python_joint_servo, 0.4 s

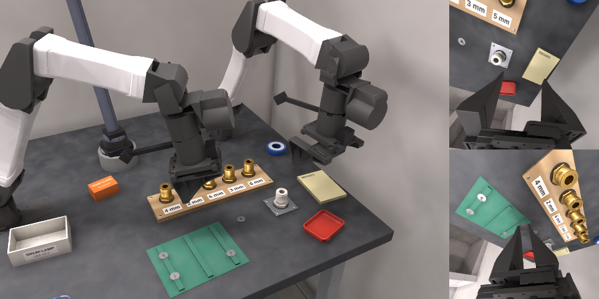R joints 50 28 76 63 89 -4, 323 12 89, 13 18 -97, -81 59 0, 17. L joints 1 27 73 82 90 0, 397 294 113, -5 0 -100, 1 100 0, 75. Camera 860 -290 607, -67 50 -55, 61 80 -1
right.servo_j([0.869, 0.489, 1.325, 1.104, 1.551, -0.070])
right.gripper.move(0.017)
left.servo_j([0.014, 0.475, 1.277, 1.438, 1.568, 0.007])
left.gripper.move(0.075)

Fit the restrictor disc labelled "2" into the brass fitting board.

right.servo_j([1.032, 0.520, 1.271, 1.163, 1.638, 0.337])
right.gripper.move(0.015)
